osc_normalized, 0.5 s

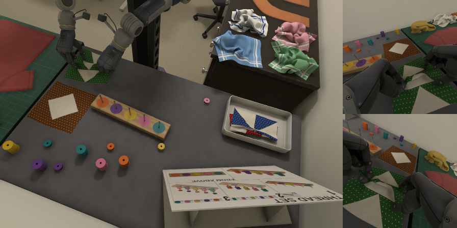R 385 -96 15, 0 26 -96, 100 0 0, 28, tips 15 17 124, 15 76 125, 6 44 74, -10 40 66, -21 39 59. L 391 13 31, 0 -47 -88, -100 0 0, 0, tips 15 -31 123, 18 -45 123, 6 -45 63, -10 -43 56, -22 -42 51. Base. Camera 884 450 740, -49 -9 -87, -34 94 9

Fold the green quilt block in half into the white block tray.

[-0.001, 0.002, -0.010, 0.000, 0.000, 0.000, 0.76, 0.000, 0.030, 0.000, 0.000, -0.031, 0.000, 0.000, 0.000, 0.000, 0.000, 0.000, 0.000, 0.000, 0.000, 0.000, 0.000, 0.000, 0.000, 0.000, 0.000, 0.000, 1.00, 0.000, 0.000, 0.000, 0.000, 0.000, 0.000, 0.000, 0.000, 0.000, 0.000, 0.000, 0.000, 0.000, 0.000, 0.000, 0.000, 0.000, 0.000]
